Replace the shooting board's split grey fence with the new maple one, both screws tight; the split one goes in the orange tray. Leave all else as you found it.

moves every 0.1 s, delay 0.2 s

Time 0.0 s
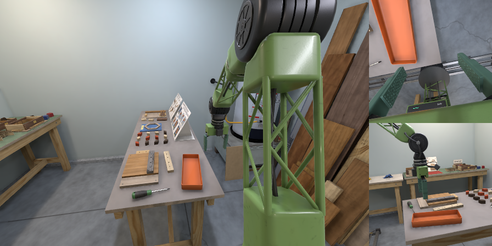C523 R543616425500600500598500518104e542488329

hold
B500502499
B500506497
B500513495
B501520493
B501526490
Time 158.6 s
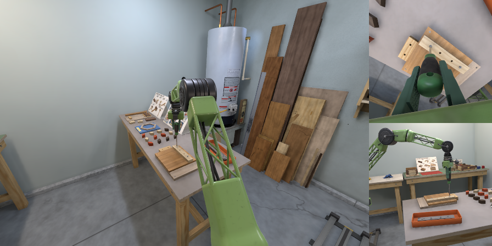C523 R486622499500600500600500494033e512533389

R500500500500461500500
R500500500500461500500
R500500500500461500500
R500500500500461500500
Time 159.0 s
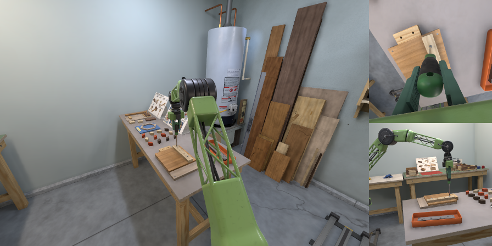C523 R486622499500600500585500552033e512533389

R500500500500462500500
R500499500500462500500
R500499500500461500500
R500500500500461500500
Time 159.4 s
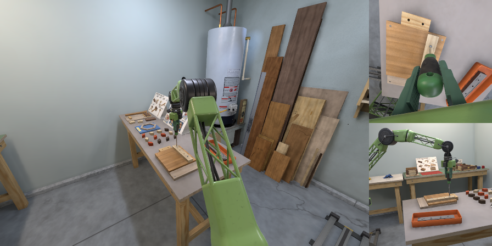C523 R486622499500600500541500591033e512533389

R500500500500461500500
R500500500500461500500
R500501500501469500500
R500505500500485500500
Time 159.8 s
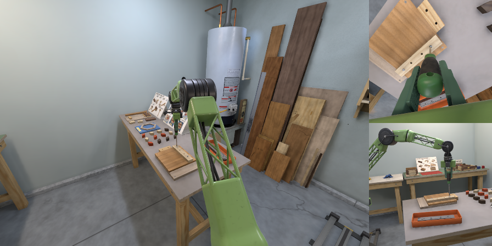C523 R486622499500600500481500598033e512533389

R500506500500504500500
R500504500500523500500
R500501500500535500500
R500501500500539500500
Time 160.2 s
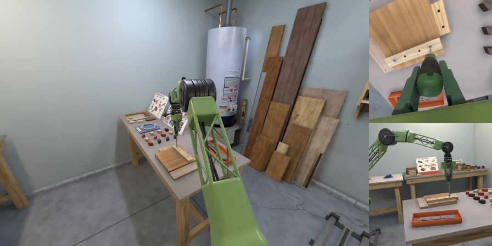C523 R486624499500600500458500591033e512533389

R500501500500539500500
R500501500500539500500
R500501500500540500500
R500501500500540500500
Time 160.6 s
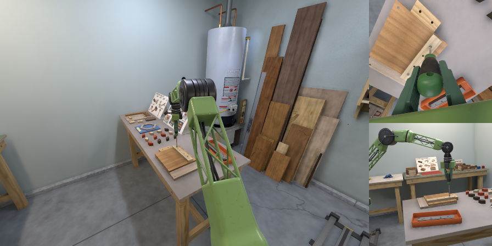C523 R486624499500600500514500599033e512533389

R500501500500539500500
R500501500500539500500
R500501500500539500500
R500501500500539500500
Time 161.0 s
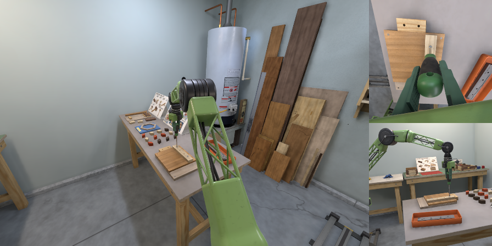C523 R486624499500600500568500573033e512533389

R500501500500539500500
R500501500500539500500
R500501500500539500500
R500501500500539500500
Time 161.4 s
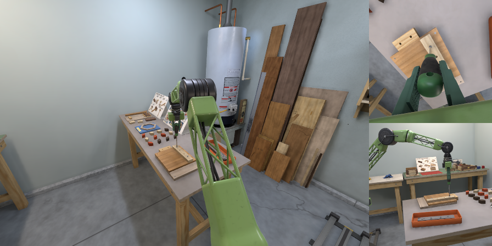C523 R486624499500600500598500521033e512533389

R500501500500539500500
R500501500500539500500
R500501500500539500500
R500501501500539500500
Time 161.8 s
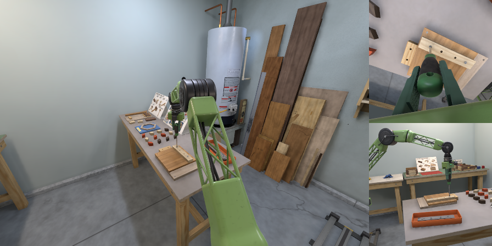C523 R486624498500600500592500461033e512533389

R500501500500539500500
R500501500500539500500
R500501500500539500500
R500501500500539500500
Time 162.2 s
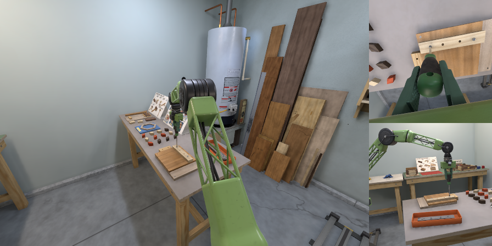C523 R486624499500600500554500416033e512533389

R500501500500540500500
R500501500500540500500
R500501500500539500500
R500501500500539500500
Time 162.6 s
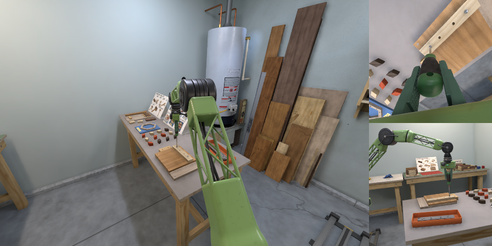C523 R486624499500600500495500400033e512533389

R500501500500539500500
R500501500500539500500
R500501500500539500500
R500501500500534500500
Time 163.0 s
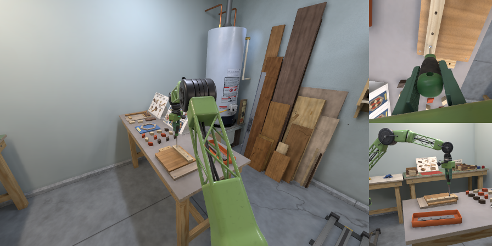C523 R486624499500600500439500421033e512533389

R500501500500519500500
hold
hold
R500497501500498500500
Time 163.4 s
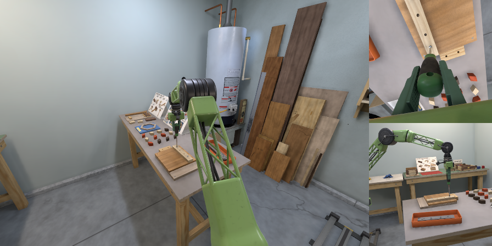C523 R486624499500600500410500457033e512533389

R500494501500494500500
R500495500500480500500
R500498499500467500500
R500500500500462500500
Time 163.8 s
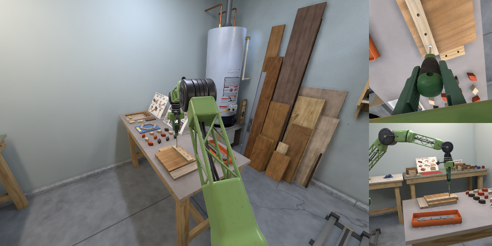C523 R486623499500600500411500454033e512533389

R500499500500461500500
R500499500500461500500
R500500500500461500500
R500500500500462500500
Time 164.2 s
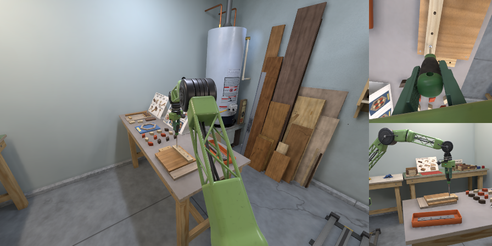C523 R486622499500600500449500414033e512533389

R500500500500462500500
R500500500500461500500
R500500500500461500500
R500500500500461500500
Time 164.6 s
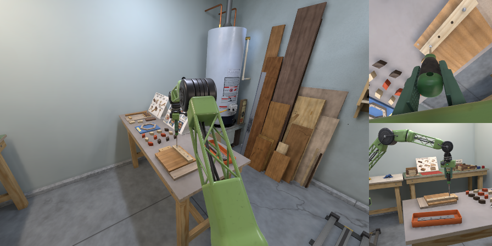C523 R486622499500600500506500400033e512533389

R500499500500461500500
R500499500500461500500
R500500500500461500500
R500500500500461500500
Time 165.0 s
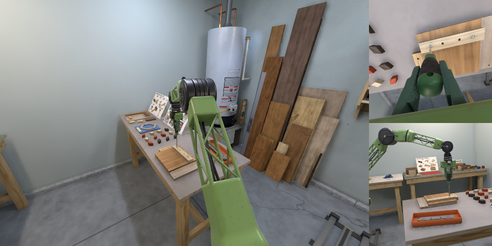C523 R486622499500600500562500422033e512533389

R500500500500461500500
R500500500500462500500
R500500500500462500500
R500500500500461500500
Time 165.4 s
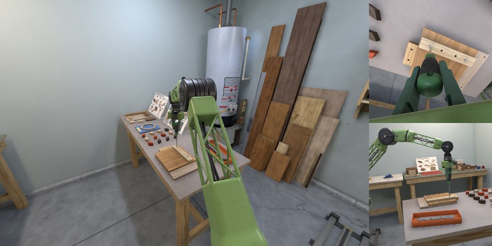C523 R486622499500600500596500471033e512533389

R500499500500461500500
R500500500500461499500
R500500500500461499500
R500500500500461500500
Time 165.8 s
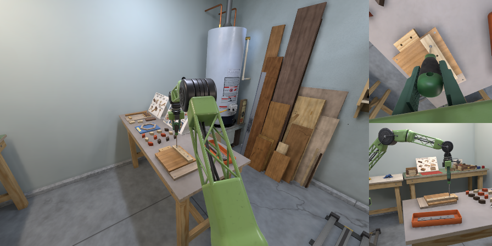C523 R486622499500600500595500530033e512533389

R500499500500461500500
R500499500500461500500
R500500500500461500500
R500500500500462500500
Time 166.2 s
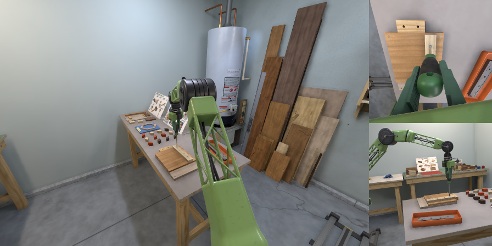C523 R486622499500600500561500579033e512533389

R500500500500462500500
R500500500500461500500
R500500500500461500500
R500500500500462500500
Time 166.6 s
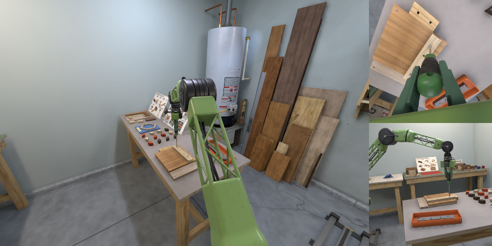C523 R486622499500600500506500600033e512533389

R500503500500475500500
R500506500
R500505500500512500500
R500502500500530500500
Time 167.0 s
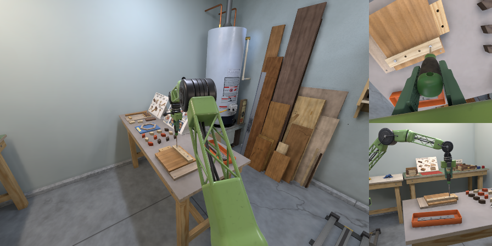C523 R486623499500600500456500590033e512533389

R500501500500538500500
R500501500500539500500
R500501500500540500500
R500501500500540500500
